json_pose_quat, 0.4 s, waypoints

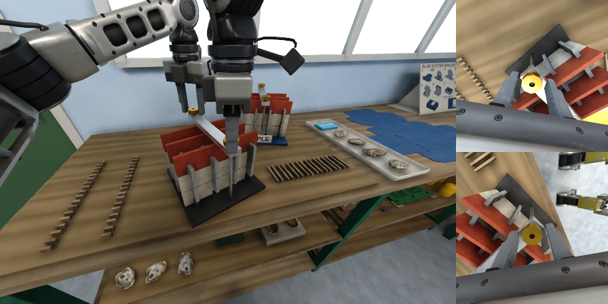R 381 51 1061, 0 0 -100, -98 -18 0, 45. L 531 184 1061, 0 0 -100, -21 -98 0, 44. Base. Head 10 36. Camera 127 15 1214, 80 14 -58, 17 -99 0
{"right": {"position": [0.381, 0.051, 1.061], "rotation": [0.001, -0.767, 0.642, 0.000], "gripper": 0.045}, "left": {"position": [0.531, 0.184, 1.061], "rotation": [0.000, -0.994, 0.107, 0.000], "gripper": 0.044}, "base": [0.000, 0.000, 0.000], "head": [0.167, 0.620]}

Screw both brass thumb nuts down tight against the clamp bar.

{"right": {"position": [0.381, 0.051, 1.062], "rotation": [0.001, -0.826, 0.564, 0.000]}, "left": {"position": [0.531, 0.183, 1.061], "rotation": [0.000, -1.000, 0.008, 0.000]}, "head": [0.166, 0.620]}
